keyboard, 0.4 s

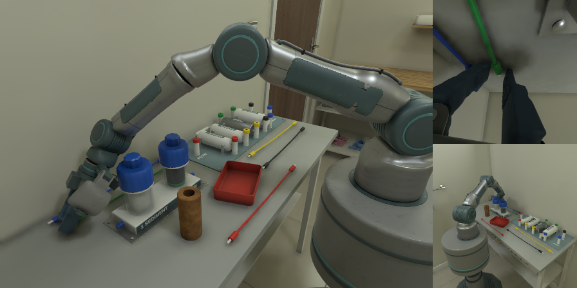R -375 488 497, -45 78 -43, 56 -14 -82, 29. Base. Camera 508, 0 46 89, 100 0 0

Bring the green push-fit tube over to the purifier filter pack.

> a2 f2 w3 k7 l4 x21
